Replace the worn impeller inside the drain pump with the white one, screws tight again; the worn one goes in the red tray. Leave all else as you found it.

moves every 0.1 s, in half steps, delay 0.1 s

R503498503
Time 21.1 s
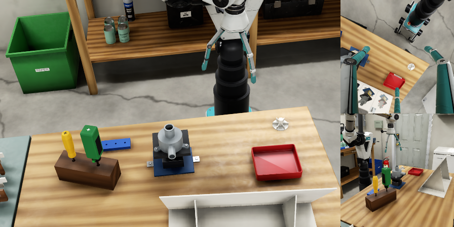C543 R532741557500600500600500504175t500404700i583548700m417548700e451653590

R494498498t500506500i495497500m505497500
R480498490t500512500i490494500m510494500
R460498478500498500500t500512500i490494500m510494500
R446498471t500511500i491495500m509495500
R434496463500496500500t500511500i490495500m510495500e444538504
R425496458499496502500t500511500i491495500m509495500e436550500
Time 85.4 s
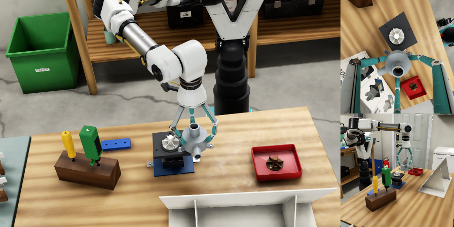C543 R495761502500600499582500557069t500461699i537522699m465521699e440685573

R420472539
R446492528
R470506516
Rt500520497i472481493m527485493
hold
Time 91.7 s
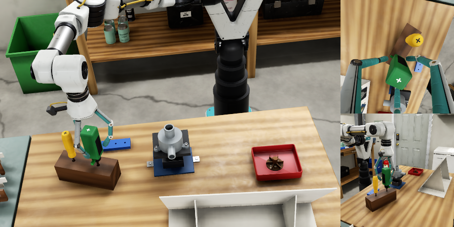C543 R421763494499600501529500596064t500461699i533519700m467519699e421695584

R506556511t500499500i501500500
R507530519
R510512525
R512502529
R512498529e486496519
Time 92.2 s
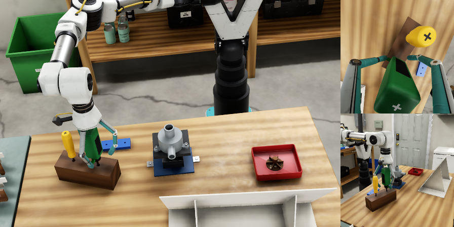C543 R422773497500600500529500596070t500458700i536520700m465521700e418700586

R509498524
Rt500504500
hold
R502498501
R499490492t500505500
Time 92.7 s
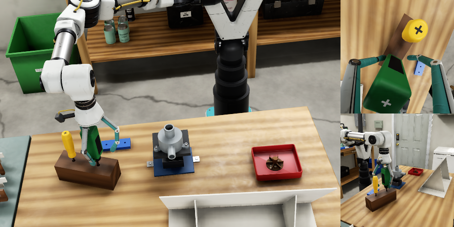C543 R423773500500600500529500596071t500456700i536520700m465521700e416699590

R496482480t500506500
R494466473
R494456473t500501500
R498464485t500498500
hold
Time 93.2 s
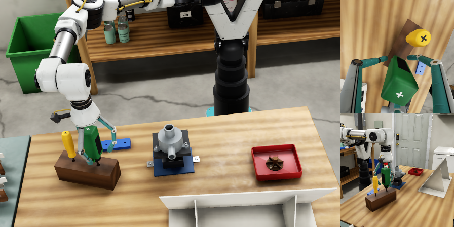C543 R422768495500600500529500596067t500462700i536520700m465521700e419698586

hold
Rt500499500
R502496501
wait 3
Rt500506500i495497500m505497500
Rt500512500i490494500m510494500
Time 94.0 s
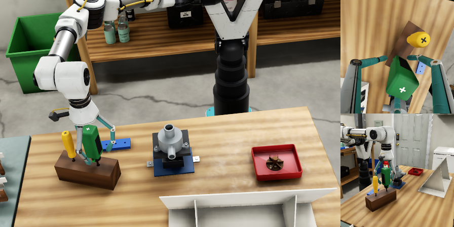C543 R421766494500600500529500596069t500460700i536520700m465521700e420697584

Rt500512500i489494500m511493500
Rt500513500i489494500m511493500
Rt500505498i494497498m506496498
Rt500514495i479489493m520489493
Rt500527489i462479483m538479483
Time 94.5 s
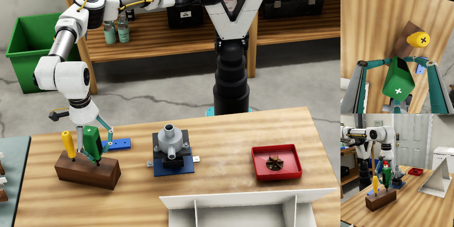C543 R421766494500600500529500596042t500476700i526514700m475514700e420697584

Rt500535485i451474475m549474475
R502486504t500533486
R502466504t500531487
R503442503t500530488
R503424503t500530489
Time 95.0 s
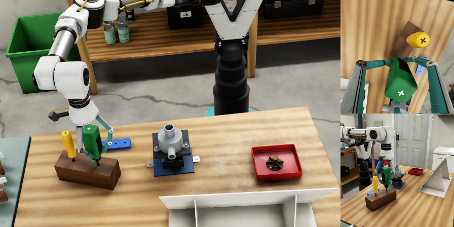C543 R421765495500600501529499596037t500480696i524513699m476512699e420697585

R505414504m549475475
R505412504
R514408505
R530402508
R562406512
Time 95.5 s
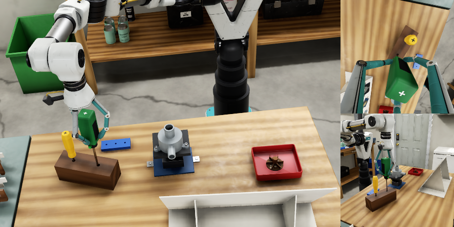C543 R422749495500600500529500596037t500480696i524513699m476513699e424691584

R593420518t500529489i451475476
R619436522e521466497
R631448524e522468496
R633452524e527468494
R635452525i450476475m549475475
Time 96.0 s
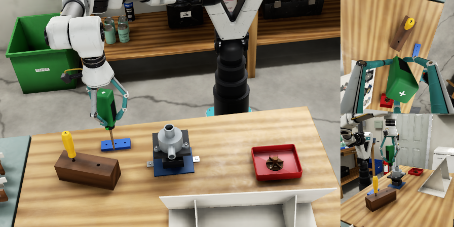C543 R439734497499600500529500596037t500480696i524513699m476513699e428683584

R635452525
R635454525
R635456525
R635456525m550476474
R632474526
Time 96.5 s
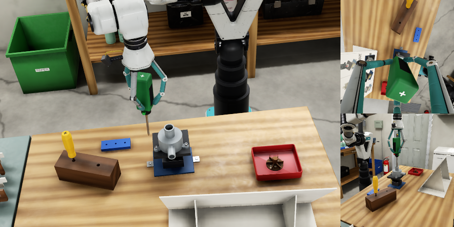C543 R467725501499600500529500596037t500480696i524513699m476513699e435676581

R626504523e541488478
R605542520
R570574514
R539584510
R516574506t500528490i450476475m551477474
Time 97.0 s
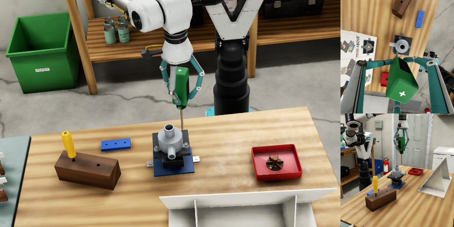C543 R491728505499600500529500596037t500480696i524513699m476513699e442674577

R506548505
R505524504
hold
Ri449477474
hold
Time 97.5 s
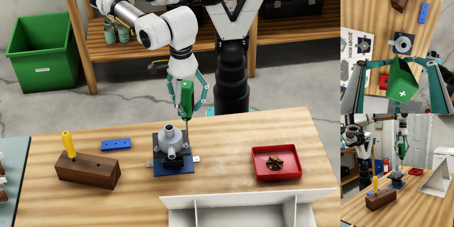C543 R493739506500600500529500596037t500480696i524513699m476513699e440679576

hold
R493502499505500497500
R486510498510500495500
R484514497t500527491m552477473
R490516499505500497500
R497514500
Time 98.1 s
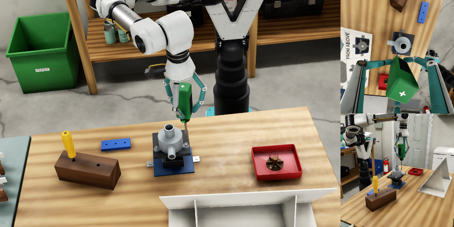C543 R491741505502600504529496596037t500480696i524513699m476513699e439680575

R500512503
R502508501
hold
Rt500526491i448477474
hold
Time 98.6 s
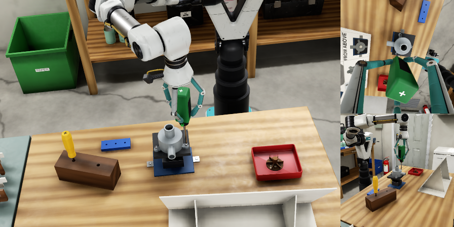C543 R490744505502600505529495596037t500480697i524513699m476513699e439682575

R502498504
hold
R502502504
R503506503
R503510503
Rt500525491i447478473m553477472
hold
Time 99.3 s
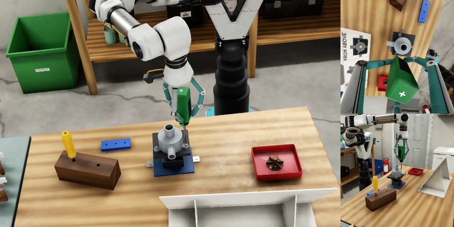C543 R490744505503600505529495596037t500480697i524513699m476513699e439682575

R502510501
Rt500525492i448478474m552478473
hold
hold
R500510503
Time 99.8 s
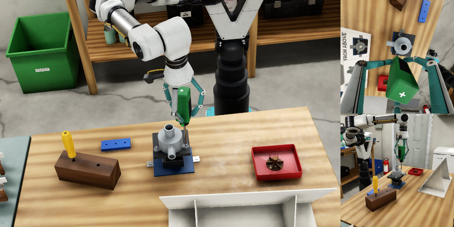C543 R490744505502600504528495596037t500480697i524513698m477513699e439682575

hold
Rt500524493
R502510501
hold
hold
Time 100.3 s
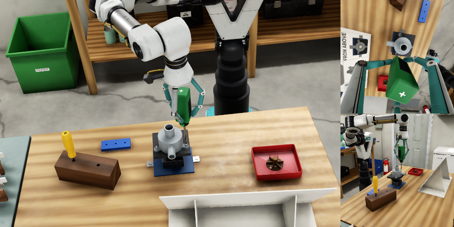C543 R490744505502600504528495596037t500480697i524513699m477513699e438682575

hold
R502510504
Rt500523492i447479473
R502510504
R502510501
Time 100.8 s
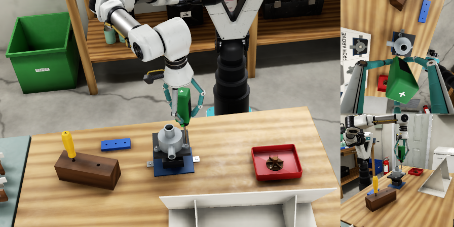C543 R490744505502600504529495596037t500480697i524513699m477513699e438682575

R502510501
Rt500523493i448479474m552479473
hold
R503510503
hold
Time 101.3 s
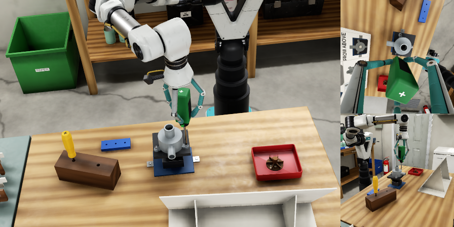C543 R490745505502600504529495596037t500480697i524513698m477513699e438683575

R503508503
hold
R502506501
hold
Rt500522494i447480474m553479473
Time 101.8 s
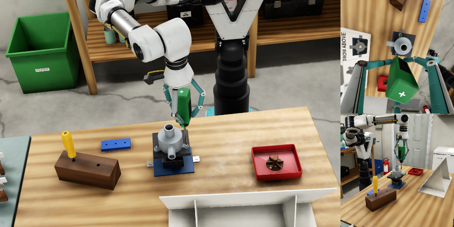C543 R490745505502600504529495596037t500480697i524513698m477513699e438683575

R502504504
hold
hold
hold
R503502503
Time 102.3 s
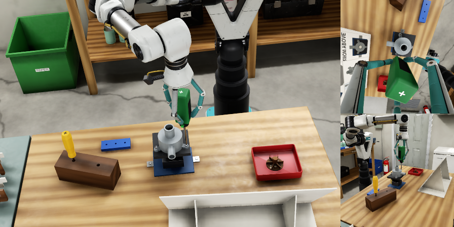C543 R490745505502600504529495596037t500480697i524513699m477513699e438683575

R503500503
R503498503
hold
hold
hold
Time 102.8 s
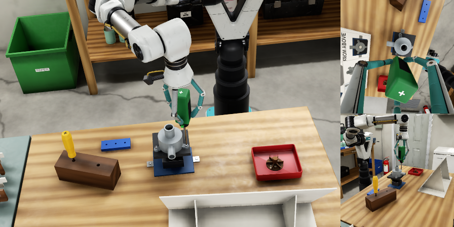C543 R490745505502600504529495596037t500480698i524513699m477513699e438683575

R502502504
R502506504
R502508504
hold
Rt500521493i447481473
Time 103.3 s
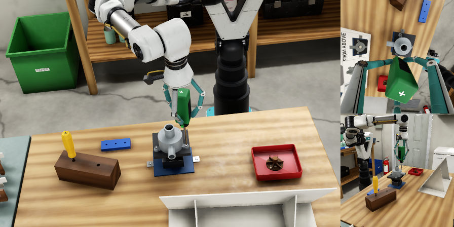C543 R490745505502600504529495596037t500480698i524513699m477513699e438683575

hold
R502502501
R502498501
hold
R503498503
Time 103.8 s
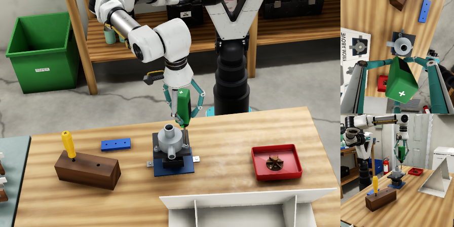C543 R490745505502600504529495596037t500480697i524513699m476513699e438683575

hold
hold
hold
R503502503t500520494i446481473m553480473
R502506504
R502504504
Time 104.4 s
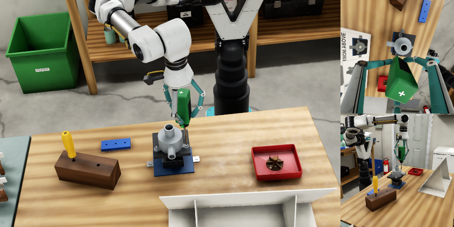C543 R490745505502600504529495596037t500480697i524513699m476513699e438683575

R502498504
hold
hold
R503498503
hold
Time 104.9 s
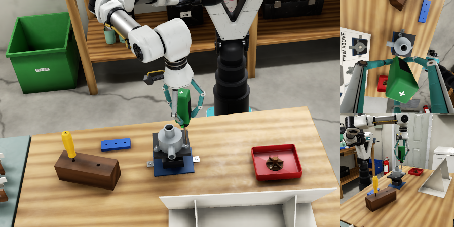C543 R490745505502600504529495596037t500480697i524513699m476513699e438683575

hold
hold
R503502503
R503504503t500519495m554481473
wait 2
R500502503
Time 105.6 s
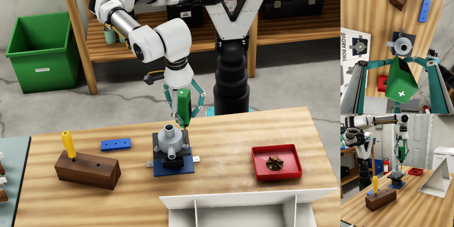C543 R490745505502600504529495596037t500480698i524513698m476513699e438683575

R500498503
hold
hold
hold
hold
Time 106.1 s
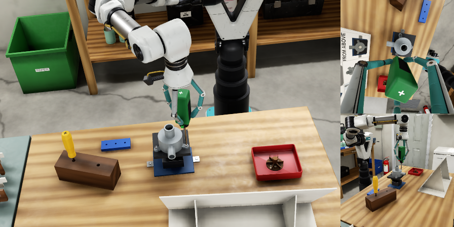C543 R490745505502600504529495596037t500480698i524513699m477513699e438683575

R505502504
R505506504e501500498
R503508503
R502506504
R500502503i446483473m554481472
R500498503
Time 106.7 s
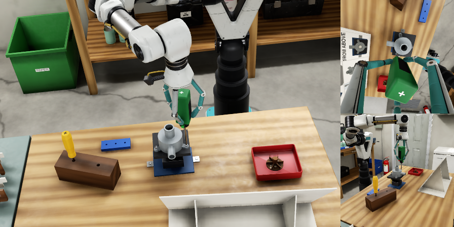C543 R490745505502600504528495596037t500480698i525512698m477514699e438682575

R500496503
hold
Rt500518495i443485473m552477472
hold
hold
